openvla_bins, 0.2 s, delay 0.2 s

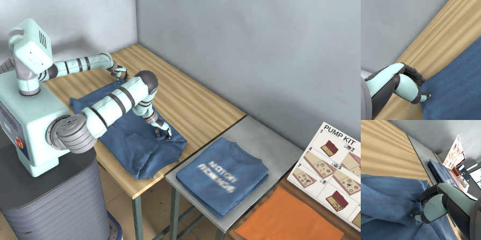R -85 77 1572, -5 72 69, 96 23 -17, 26, tips 13 21 104, 18 59 105, 4 59 105. L -334 -232 1891, -4 71 70, -72 47 -52, 25, tips 12 -21 104, 18 -58 105, 3 -59 105. Base. Camera 1174, 5 -72 -69

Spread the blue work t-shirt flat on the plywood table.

128 128 128 128 128 128 0 128 128 128 128 127 128 128 126 128 127 128 127 128 128 128 63 127 131 129 128 127 129 128 128 129 128 128 128
